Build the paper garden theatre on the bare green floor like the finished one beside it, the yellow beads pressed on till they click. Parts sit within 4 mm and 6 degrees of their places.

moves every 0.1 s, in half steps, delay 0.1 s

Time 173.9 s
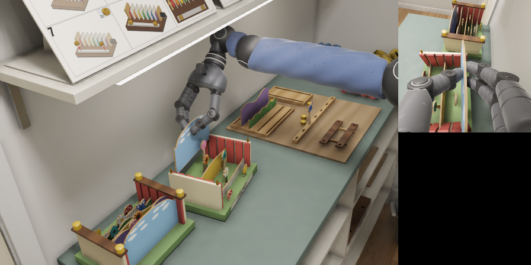C531 R481646500461570441414496551000t500488676i515509678m485510678e600596448

R501506494
R501504494503500500500
hold
hold
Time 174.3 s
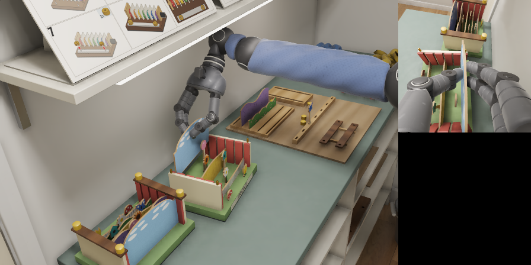C531 R481647499462572442414495551000t500488676i515509678m485510678e602599448

R503496497500500500500
hold
hold
hold
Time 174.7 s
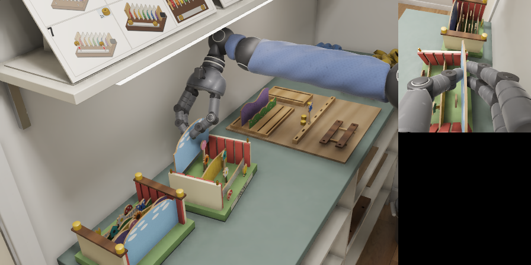C531 R481647499462572442414495551000t500488676i515509678m485510678e602599448

R503494497
hold
hold
hold
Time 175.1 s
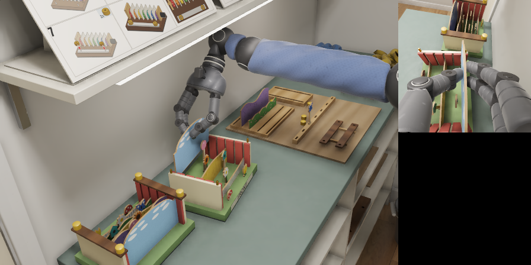C531 R481647499462572442414495551000t500488676i515509678m485510678e602599448

hold
R503504500
R501514502
R501526502
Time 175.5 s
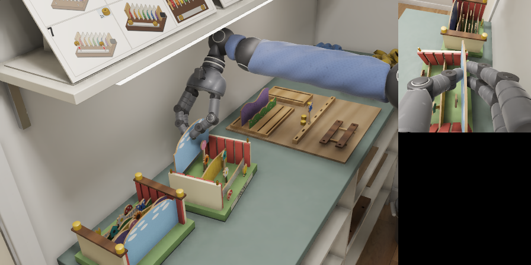C531 R481648499462572442414495551000t500488676i515509678m485510678e602599448

R503532500
R503536497
R503536497
R503532497
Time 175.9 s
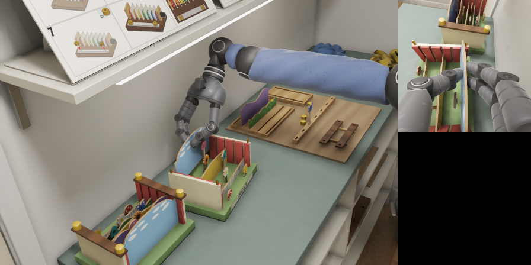C531 R480656499462572442414496551000t500488676i515509678m485510678e603601450

R503528497
R503520497
R504512499
R503506500
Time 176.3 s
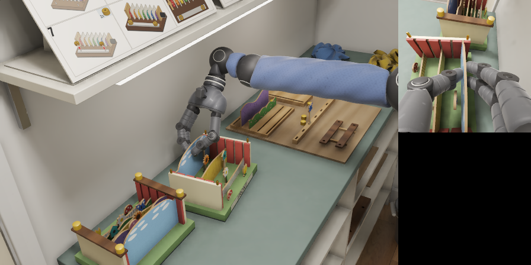C531 R481663499462572442414496551000t500488676i515509678m485510678e605603452

R502502499t500507497i500494497m500494497
Rt500502499i500498499m500498499
Rt500499500i500501500m500501500
Rt500498500i500502500m500502500
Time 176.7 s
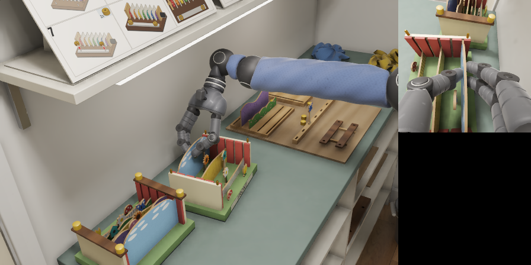C531 R481663499462572442414495551000t500487676i515510678m485511678e605603453

Rt500497500i500503500m500503500
Rt500497500i500504500m500504500
Rt500497500i500503500m500503500
Ri500504500m500503500
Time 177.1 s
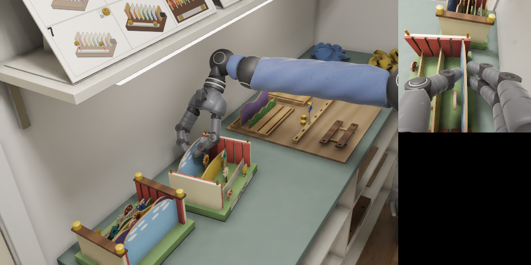C531 R480663499462572442414495551007t500484676i515513678m485514678e605603453

hold
hold
hold
Rt500499500
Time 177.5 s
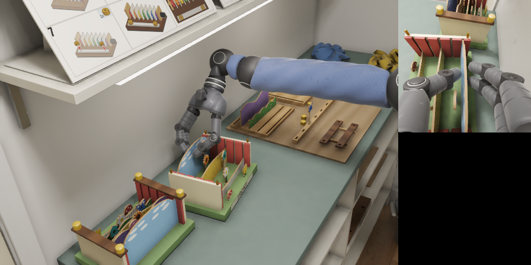C531 R481663499462572442414495551011t500483676i515516678m485516678e605603453

Rm500501500
hold
hold
R504478499
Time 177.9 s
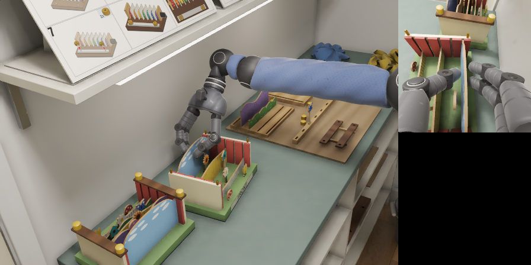C531 R480663499462572442414495551012t500482676i515516678m485517678e605603453

R504460499
R502442499
R502438499501498502500
R508446507505490506500
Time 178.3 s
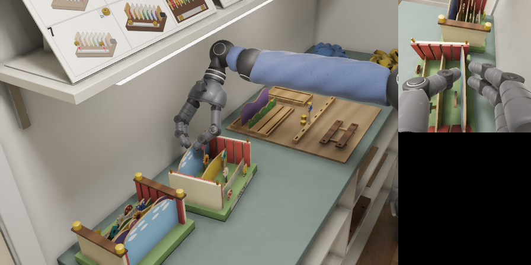C531 R481655499461572443414495551012t500482676i515516678m485517678e604602451

R516464520512482511500t500498500i500503500m500502500
R524480537518470522500
R532490549524460530500
R537498555528454534500
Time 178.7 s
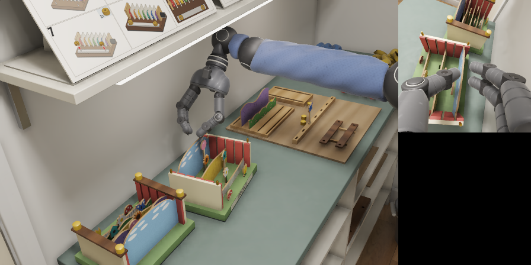C531 R485649506462574444408477531016t500480676i515519678m485519678e602600452

R538500560529450536500e488494546
R538500560532448536500e484492551
R536502558532448536500e487492551
R538504560532446536500e491494553
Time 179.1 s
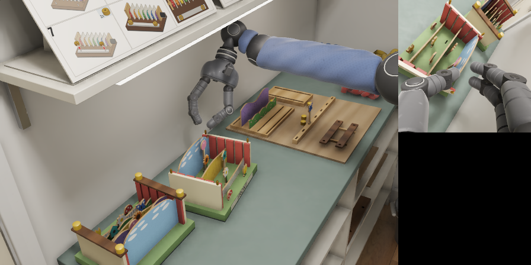C531 R491650517462576447412453495016t500480676i515519678m485519678e600598457

R539504561530446535500
R538506560530446535500
R536508561530446535500
R535508559532446533500
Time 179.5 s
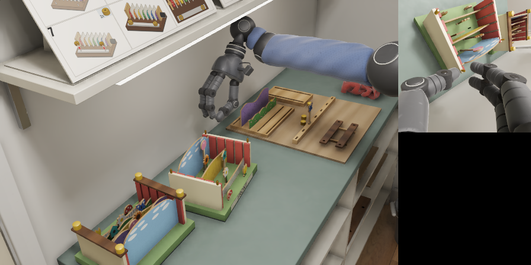C531 R499652530463578450437439453016t500480676i515519678m485519678e598596464

R536506561532446533500
R538506560531444532500e503504554
R538504560531444532500e510514551
R539504558531444532500e516520546
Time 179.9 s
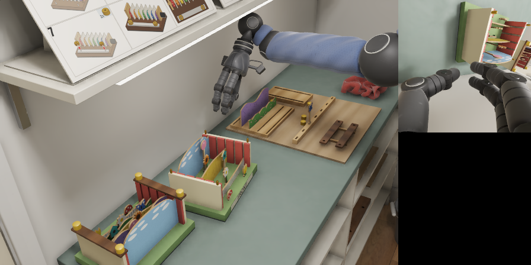C531 R506655543463580453477443421016t500480676i515519678m485519678e596594473

R539502558529444530500e518518547
R538508560532444531500e521524552
R535514559535444531500e523522554
R534514562535444531500e525522557
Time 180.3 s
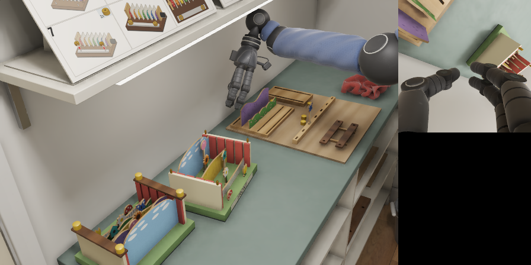C531 R513657556464582456523462410016t500480676i515519678m485519678e598597480

R535512559532444531500e522518556
R538500557526444526500e514506558
R540490553519442521500e508498558
R539486546511448514500e514504556
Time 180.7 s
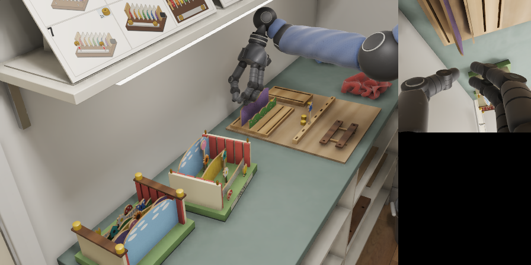C531 R521659569465584458563488423016t500480676i515519678m485519678e601599489

R533492535506458511500e525520544
R523504522503472507500e529522539
R515516509503484503500e523518535
R507510502e516508526
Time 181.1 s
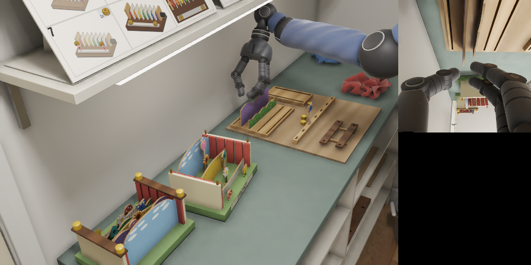C531 R526660576471583453582496443016t500480676i515519678m485519678e604600496

R504502499e509506518
Re507504515
hold
hold
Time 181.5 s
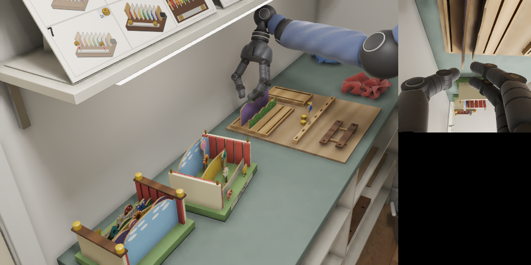C531 R527661576472584453583496444016t500480676i515519678m485519678e605601497

R500510500500500503500
R498524501
R501532502
R503532500
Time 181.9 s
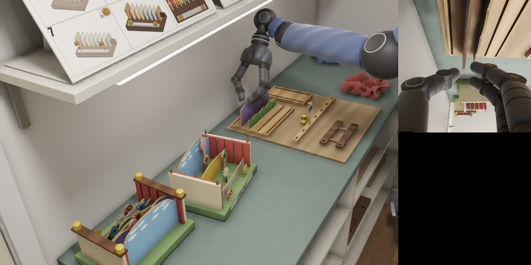C531 R526666576472583452583496444016t500480676i515519678m485519678e607603499

R503530497
R503528497
R502514499
hold
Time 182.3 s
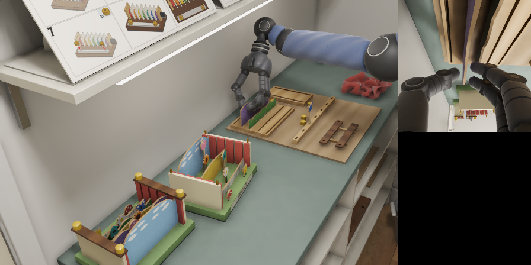C531 R526672576472583452583496444016t500480676i515519678m485519678e610605501

hold
Rt500503500i500496500m500496500
hold
R503496497t500503500i500496500m500496500
Rt500503500i500496500m500496500
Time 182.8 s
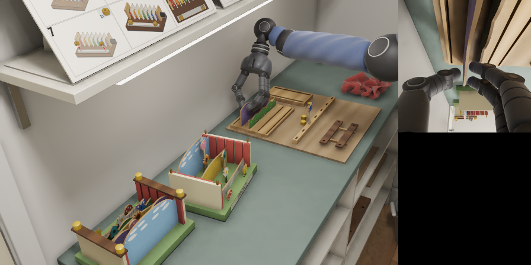C531 R526672576471583452583497444011t500482676i515516678m485516678e610606501

Rt500503500i500496500m500496500
Rt500503501i500496500m500496500
Rt500503501i500495500m500495500
Rt500504500i500495500m500495500
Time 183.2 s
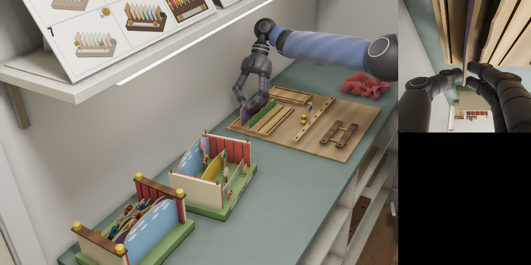C531 R526672576471583452583497444004t500486676i515512678m485512678e610606501

Rt500502500i500495500m500495500
Rt500503498i500499499m500499499
Rt500508497i500496498m500496498
Rt500512494i500493496m500493496
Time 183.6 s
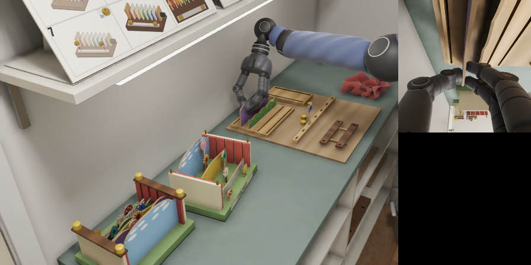C531 R526672576471583452583497444001t500487677i515510678m485510678e610606501

Rt500512495
Ri500491496m500491496
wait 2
R503486497
R503476497
R502470499
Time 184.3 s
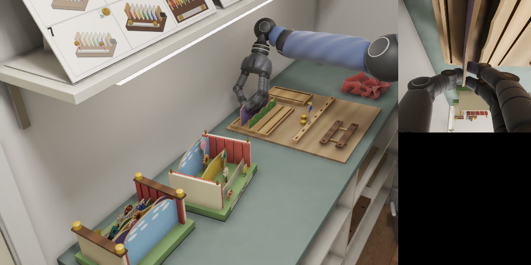C531 R527672576471583452583497444000t500488676i515510678m485509678e610605501

R502468499
R502470499
R503476497
hold
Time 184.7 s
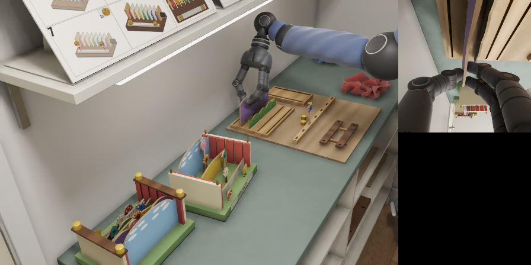C531 R526666576471583452583497444000t500488676i515510678m485509678e607603499

R502492499
hold
hold
R498482491502502506500
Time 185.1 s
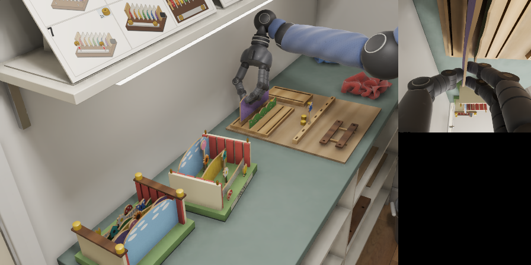C531 R526665576471583452583497444000t500488676i515510678m485509678e606603499

R492468483503502510500
R485452471507502515500
R482446468508502517500
R483450470507504515500
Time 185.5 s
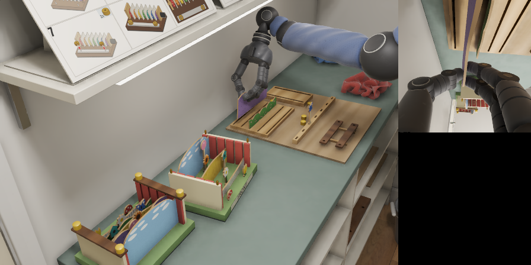C531 R524659573464582456582505443000t500488676i515510678m485509678e602600488

R488462479504502512500
R497480490
R500490497500500503500
R503496500
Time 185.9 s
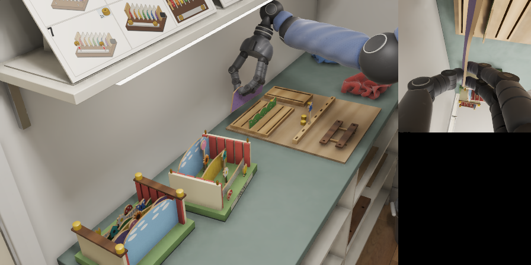C531 R521653569458581459581513442000t500488676i515510678m485509678e600598483

hold
hold
B502508500
B504523500
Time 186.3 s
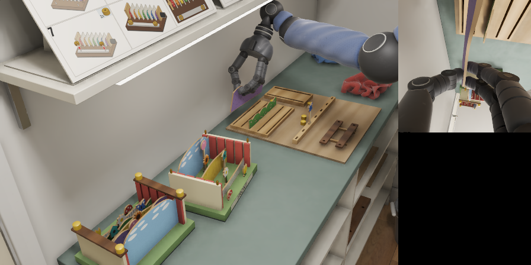C531 R521653569457580458580513442000t500488676i515510678m485509678e599598483

B507538499
B510549499
B511556500
B511556500
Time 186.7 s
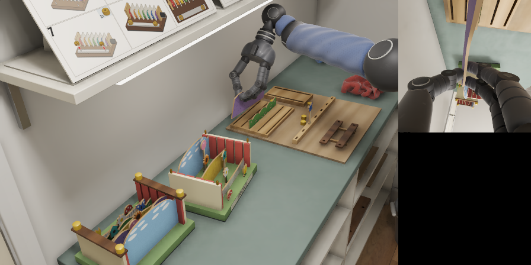C531 R521653556457580458580513442000t500488676i515510678m485509678e599597468

B510549500
B507538500
B504523500
hold
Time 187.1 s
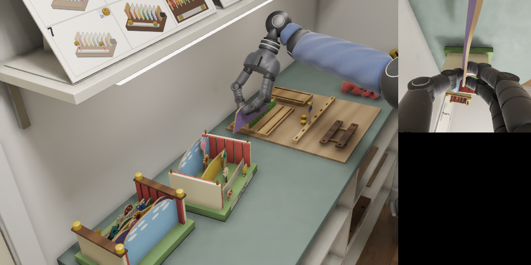C531 R521652534457580459580513442000t500488676i515510678m485509678e600598449

hold
hold
hold
hold
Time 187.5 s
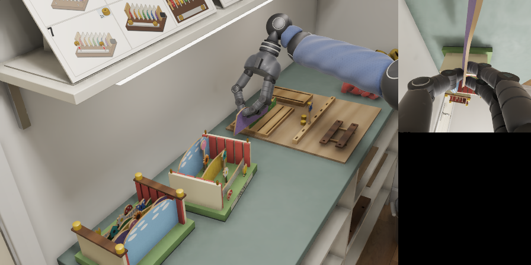C531 R521653534457580458580512442000t500488676i515510678m485509678e600598447

hold
hold
hold
hold
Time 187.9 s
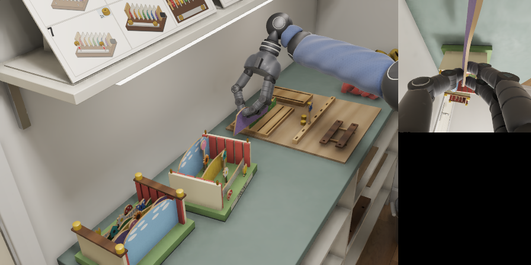C531 R521652532457580458580513442000t500488676i515510678m485509678e599598446

hold
R498484488501500504500
R492470478500500510500
R479458461501500514500
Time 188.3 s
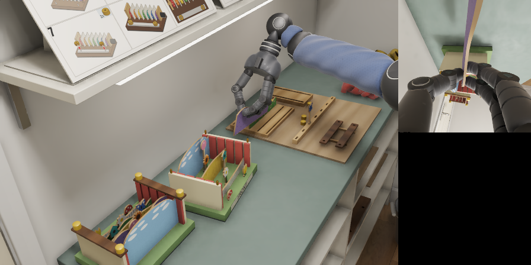C531 R521652532457580458580513442000t500488676i515510678m485509678e599597446

R467456447501500517500
R457464427500498516500
R447472415499498511500
R440482407499496506500
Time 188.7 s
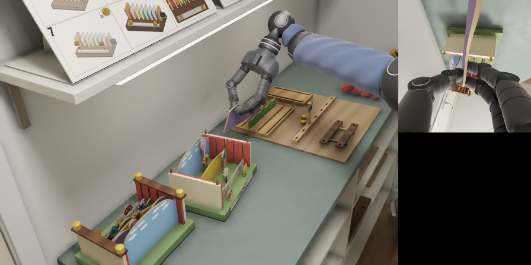C531 R514645522448575458578522442000t500488676i515510678m485509678e594591434

R438486406500496500500
R436492405501492492500
R435496409503490488500
R432502416502488483500
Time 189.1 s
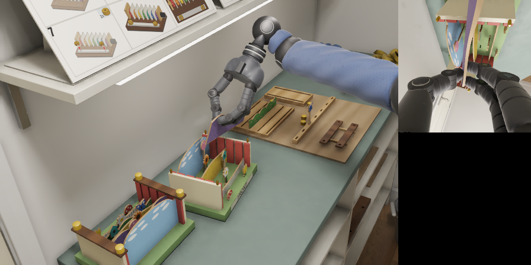C531 R499642500452576456582521446000t500488676i515510678m485509678e597595424

R435508429499488480500
R445510447498488476500
R456510461500488472500
R472506479502490473500
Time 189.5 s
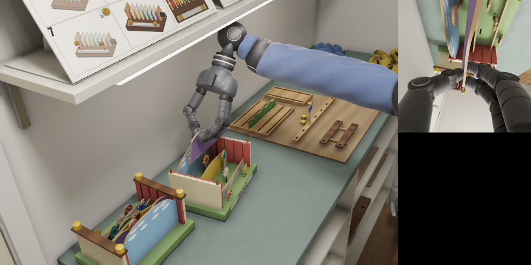C531 R487645487466582453588509453000t500488676i515510678m485509678e598596431

R484502490502494480500
R495498497500498490500
R500494497500500497500
hold
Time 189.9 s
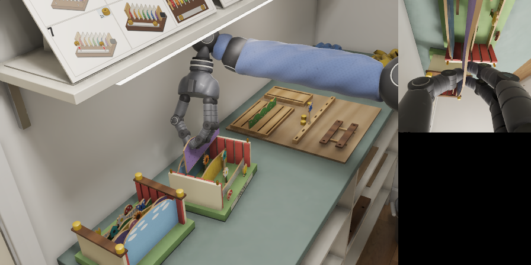C531 R482647484482586452590495457000t500488676i515510678m485509678e596593441

hold
hold
hold
R500494500500498503500
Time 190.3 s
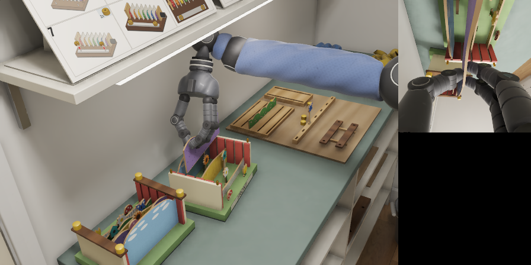C531 R482646484482586453590496457000t500488676i515510678m485509678e596593441

R497492500
R497490500
R500494497
R503500497
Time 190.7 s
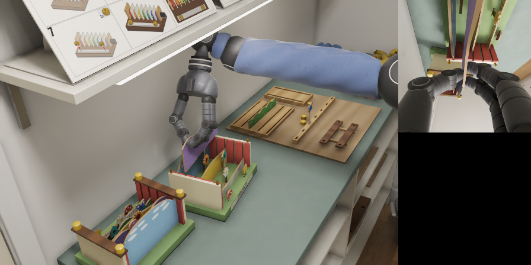C531 R481646485481586452591497458000t500488676i515510678m485509678e595593442

R503504497
R502504499
R502502496
R501502494
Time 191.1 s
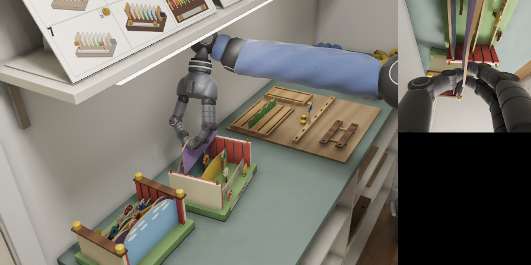C531 R481647485481586453591497458000t500488676i515510678m485509678e596593443

R501502492
R501504492
R502506493
R503506497
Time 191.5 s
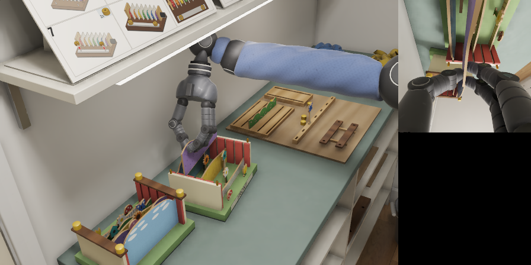C531 R480649483481586453591497458000t500488676i515510678m485509678e596594443

R504504502497498503500
R507504505495498504500
R505504506494500505500
R505506503495500504500
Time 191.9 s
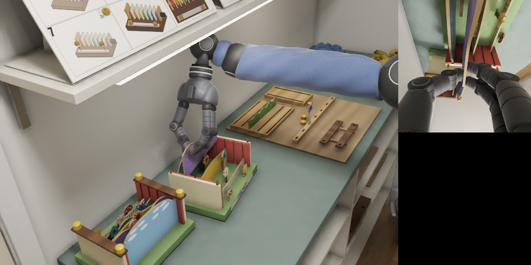C531 R481651484480584450591497459000t500488676i515510678m485509678e596594444

R504502502497500503500
hold
hold
hold
hold
